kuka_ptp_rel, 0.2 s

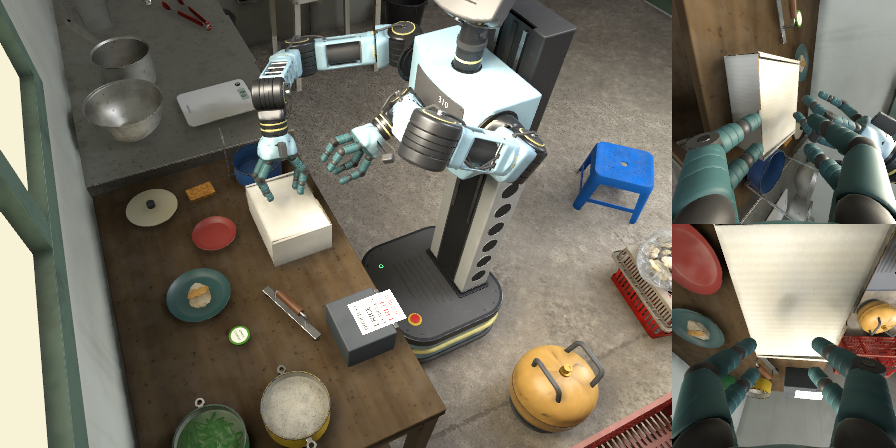R joints 83 25 -68 89 -91 85 63, 516 2 154, 9 41 -91, -100 2 -9, 57, tips 19 -36 131, 19 37 131, -19 36 131, -19 -36 131. L joints 121 7 -104 137 60 -99 -49, 383 1 167, 85 2 -53, 53 1 85, 46, tips 19 31 131, 19 -31 131, -19 -31 131, -19 31 131. Torso joints 575. Base. Camera 755 801 1012, -27 -58 -77, -91 42 0

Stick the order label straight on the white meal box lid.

R: PTP_REL {A1 -0.02, A2 -0.01, A3 0.00, A4 -0.07, A5 0.01, A6 -0.01, A7 -0.06}
R: GRIP(56.5)
L: PTP_REL {A1 -0.01, A2 -0.01, A3 -0.03, A4 -0.06, A5 -0.02, A6 0.04, A7 -0.04}
L: GRIP(46.5)
SET_base({forward -10.8, left -12.5, turn_left 4.54})
